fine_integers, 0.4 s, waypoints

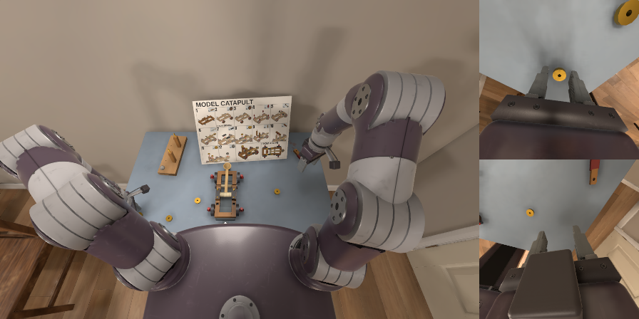R 395 -259 172, 0 1 -100, 52 -85 -1, 53. L 246 417 22, -1 0 -100, -89 -46 1, 41. Base. Head 0 57. Camera 12 1 808, 54 0 -84, 0 -100 0
39522,-25905,17170,-30173,-8526,38,5288,24616,41697,2228,26827,-16291,-103,4088,0,0,0,4,10011

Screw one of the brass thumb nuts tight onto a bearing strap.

39505,-25900,17174,-30169,-8525,36,5288,24646,41692,1507,26850,-16301,-98,4088,-10,14,2,7,10014
